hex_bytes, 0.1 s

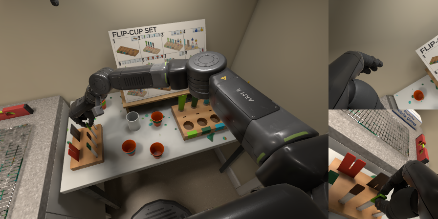R -296 494 329, -7 100 -2, -98 -7 -19, 0, tips 15 40 124, 17 54 125, 6 44 71, -10 40 62, -21 40 56. L -260 105 455, 0 100 0, 29 0 -96, 96, tips 15 12 123, 21 -106 124, 4 -106 125, -13 -107 122, -28 -104 102. Base. Head -17 50. Camera 617, 0 77 64, 100 0 0

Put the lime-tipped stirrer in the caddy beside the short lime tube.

80180879480180180EFFF8008008008008008008008008008008008007FE8017F0800800800800800800000800800800800800800800800800800800800800800800800800800800800
